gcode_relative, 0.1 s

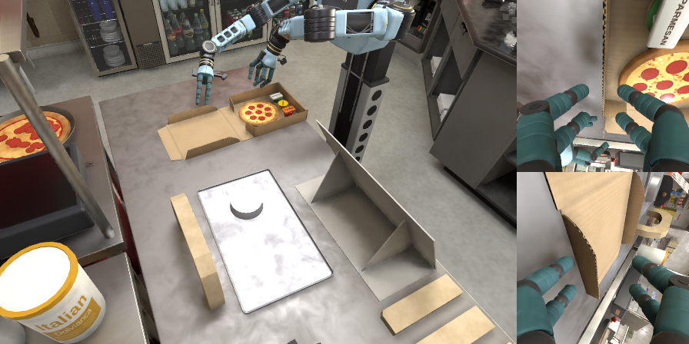R 637 -115 65, 46 77 -45, 0 50 86, 63, tips 19 -40 131, 19 40 131, -19 40 131, -19 -40 131. L 405 -93 90, 50 -8 -86, 0 100 -10, 30, tips 18 23 131, 19 -23 131, -19 -23 131, -19 23 131. Base. Camera 945 963 811, -31 -60 -73, -89 46 0

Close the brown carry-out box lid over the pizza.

T1 G91 G1 X0.2 Y2.7 Z-2.6 A0.0 B0.0 C0.0 S63.8
T2 G91 G1 X-0.2 Y0.6 Z-10.6 A0.0 B0.0 C0.0 S30.0
